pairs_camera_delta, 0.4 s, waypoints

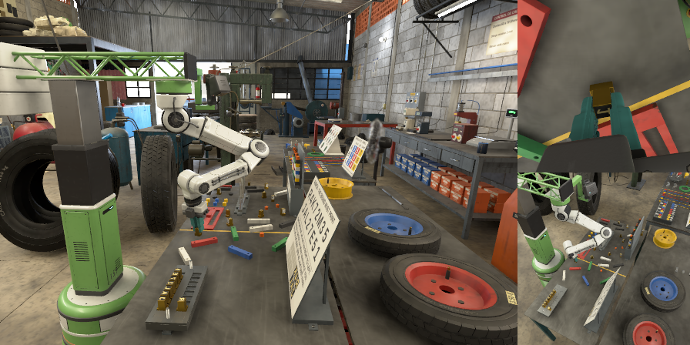R -255 235 1299, 7 90 42, -92 -10 37, 18. Base. Camera 588, 1 -97 -25

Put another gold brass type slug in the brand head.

position x=+0 y=-34 z=-20 rotation rx=+0.0 ry=-0.5 rz=-0.1 grip=-17
